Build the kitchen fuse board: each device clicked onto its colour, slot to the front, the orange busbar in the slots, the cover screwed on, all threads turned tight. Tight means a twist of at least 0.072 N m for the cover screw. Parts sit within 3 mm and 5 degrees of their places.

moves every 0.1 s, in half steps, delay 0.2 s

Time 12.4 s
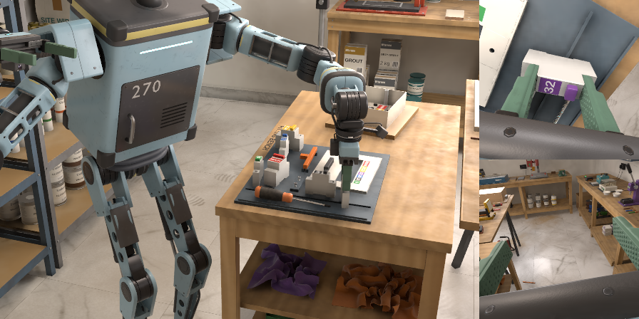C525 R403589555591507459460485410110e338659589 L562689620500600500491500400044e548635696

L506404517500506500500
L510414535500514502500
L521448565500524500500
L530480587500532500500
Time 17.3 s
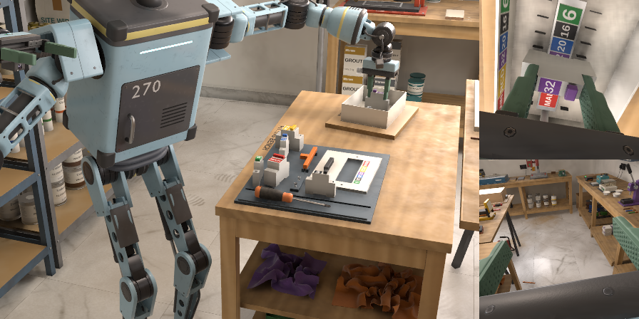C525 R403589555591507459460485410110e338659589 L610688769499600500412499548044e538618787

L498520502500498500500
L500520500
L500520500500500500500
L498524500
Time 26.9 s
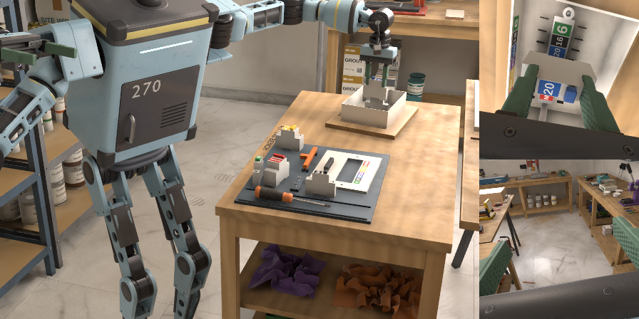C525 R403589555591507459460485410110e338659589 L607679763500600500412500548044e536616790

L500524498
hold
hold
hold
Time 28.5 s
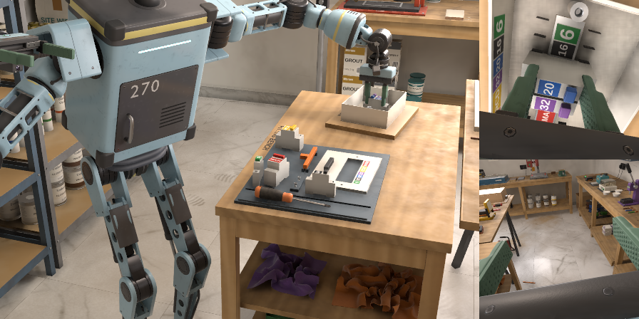C525 R402590555591507459460485410110e339660590 L608692765501600500412501547044e537617788

L498502500
L498496500
L498494500
hold
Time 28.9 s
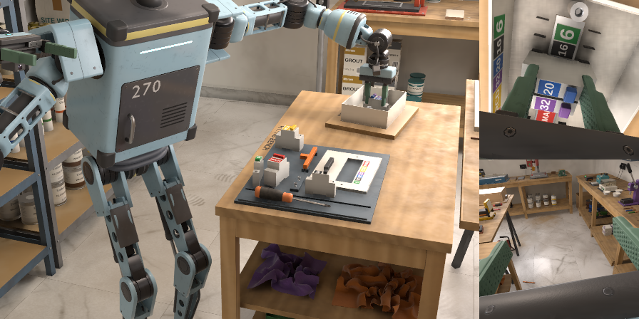C525 R403589555591507459460485410110e338659589 L608692765501600500412501547044e537617788

hold
L498494500500502502513
hold
hold
L500502500
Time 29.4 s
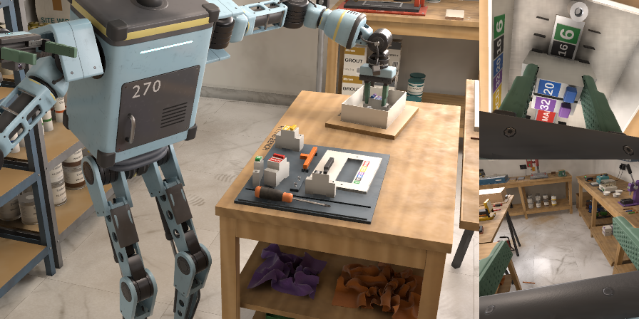C525 R403589555591507459460485410110e338659589 L608691765501600500412501548057e537617788

L502500500
L500480500
L497458497
L487446478500498500500
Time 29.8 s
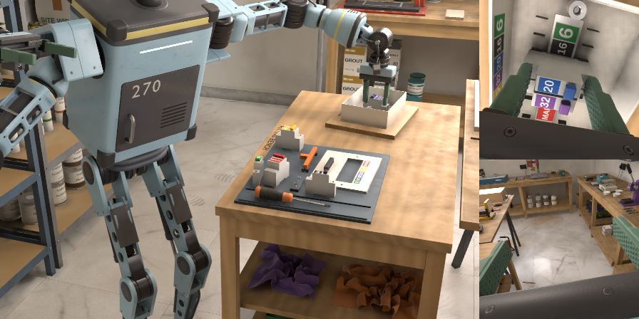C525 R403589555591507459460485410110e338659589 L608689765500600500412500548057e537617788

L477446454
L467466426500498500500
L459488409e505508497
L455500404500496502500
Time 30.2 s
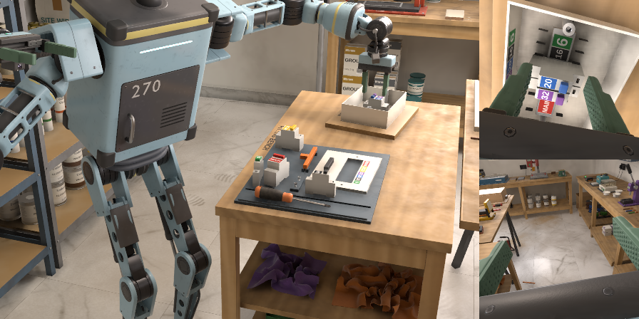C525 R403589555591507459460485410110e338659589 L602679753500600500412500547057e535615790

L455500402
L452502400500498500500
L453500402500496500500
L453500402
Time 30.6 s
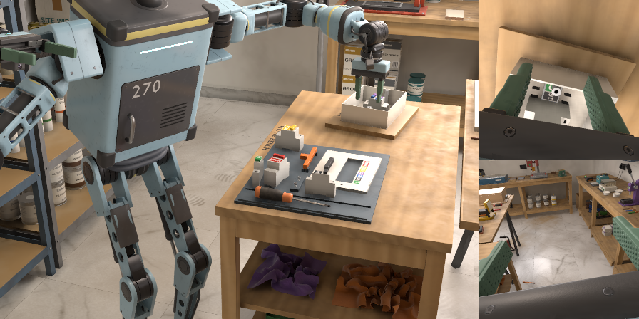C525 R403589555591507459460485410110e338659589 L594679734500600500411500545057e538617787

L455500402498498500500
L455500404498496500500
L455500404
L455500402500498500500
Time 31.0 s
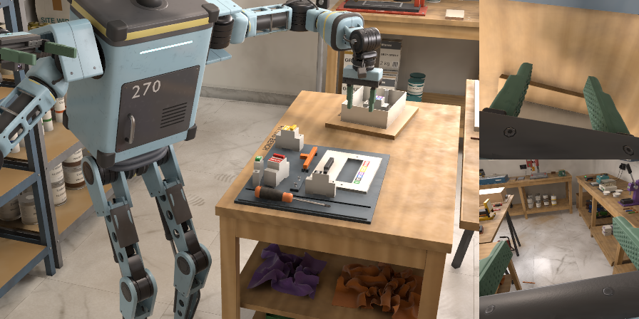C525 R403589555591507459460485410110e338659589 L584679713500600500409500542057e544620779

L455500402500496500500e534514435
L455500402e533510429
L453500402498498500500
L453502402500498500500
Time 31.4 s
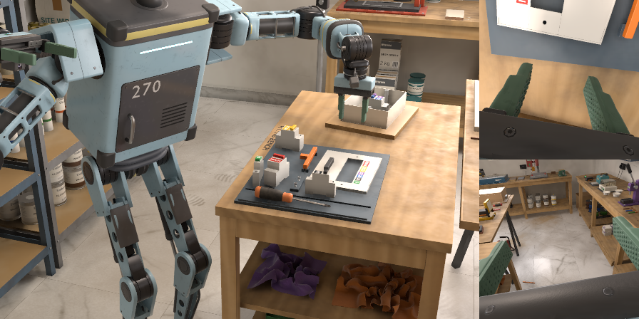C525 R403589555591507459460485410110e338659589 L575679692500600500408500540057e552623765

L455500402500496500500
L455500402
L453500404500496502500
L455500404
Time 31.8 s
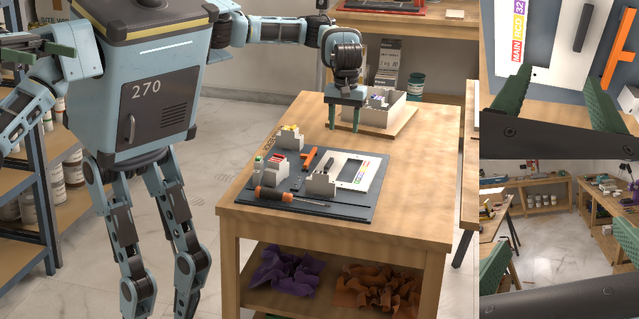C525 R403589555591507459460485410110e338659589 L565679670500600500408500538057e557627747

L455498402498498500500
L455500402498496498500e497502404
L455502404
L457510409500498500500
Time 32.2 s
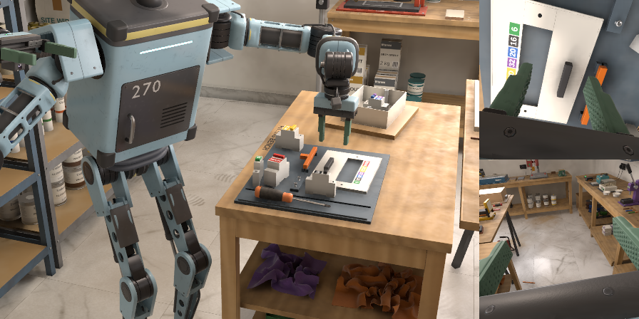C525 R403589555591507459460485410110e338659589 L554679647500600500407500536057e558629726

L461520419500498500500
L475528446500498500500
L488530474
L496520493
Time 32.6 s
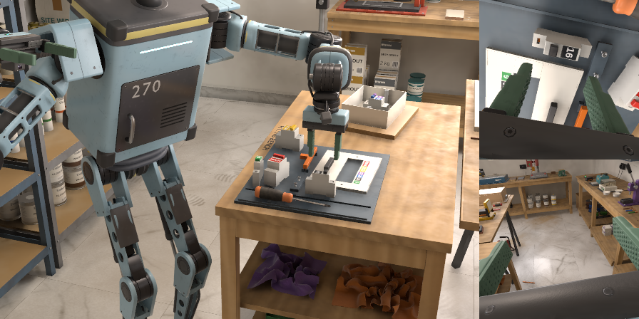C525 R403589555591507459460485410110e338659589 L548684632500600501406500534057e554631709

hold
hold
hold
L502514498500498500500
L502528498
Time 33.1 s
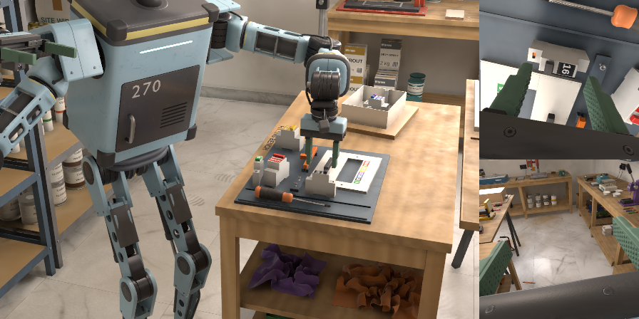C525 R403589555591507459460485410110e338659589 L547686631500600500406500534057e554632708

L500536500
L500534500
L500532500
L500526500
